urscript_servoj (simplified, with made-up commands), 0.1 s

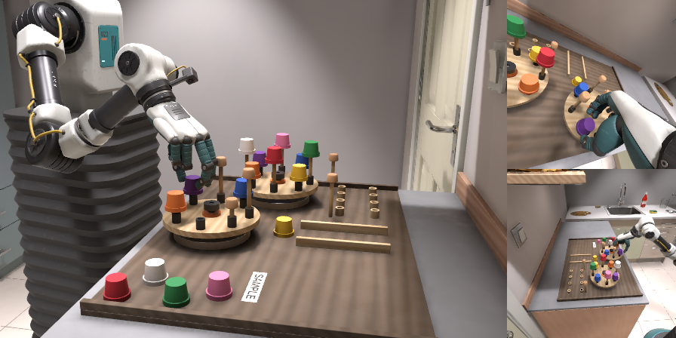R joints 28 28 104 17 -93 24, 536 -397 96, 3 4 -100, 94 -35 2, 40, tips 15 19 124, 24 75 125, 7 73 125, -10 41 62, -21 39 56. Torso joints 365. Base. Camera 957 -1166 350, -35 90 -26, 93 37 0
servoj([0.4929, 0.4934, 1.8087, 0.3026, -1.6253, 0.4113])
rq_move(149)
set_thumb([0.015, 0.019, 0.124])
set_index([0.024, 0.075, 0.125])
set_middle([0.007, 0.073, 0.125])
set_ring([-0.010, 0.041, 0.062])
set_little([-0.021, 0.039, 0.056])
set_torso([0.365])
set_base([0.000, 0.000, 0.0000])

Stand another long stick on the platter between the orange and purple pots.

servoj([0.5084, 0.4954, 1.8109, 0.3063, -1.6425, 0.4097])
set_thumb([0.015, 0.019, 0.125])
set_index([0.024, 0.074, 0.125])
set_middle([0.007, 0.074, 0.125])
set_ring([-0.010, 0.041, 0.064])
set_little([-0.021, 0.040, 0.058])
set_base([0.000, 0.000, -0.0001])
